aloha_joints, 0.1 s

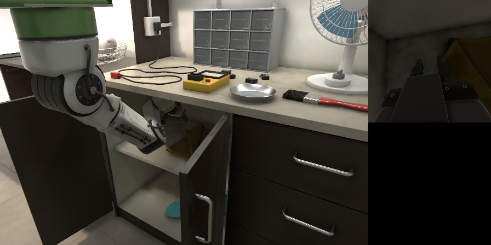R joints -4 43 -46 60 -4 -61 50, 1047 220 485, 71 1 -71, 2 -100 0, 37. Torso joints 78. Camera 49 -480 1018, 75 52 -41, 56 -83 -2
[-0.071, 0.750, -0.806, 1.055, -0.062, -1.059, 0.873, 0.40, 0.078]

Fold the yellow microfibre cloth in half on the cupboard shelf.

[-0.062, 0.725, -0.808, 1.052, -0.078, -1.034, 0.877, 0.40, 0.078]
